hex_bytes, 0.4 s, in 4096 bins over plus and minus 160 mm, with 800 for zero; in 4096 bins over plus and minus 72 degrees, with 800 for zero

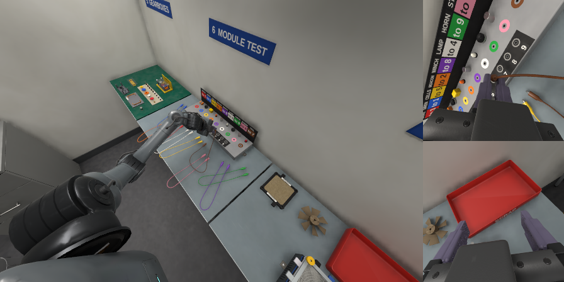R 501 573 -218, 72 67 20, 27 0 -96, 94. L 12 661 551, 49 77 41, -38 62 -69, 11. Base. Head 50 55. Camera 798, 0 82 58, 100 0 0

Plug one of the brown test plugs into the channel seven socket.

8008008008008008000007AB78994F7177ED416FFF800800800800800
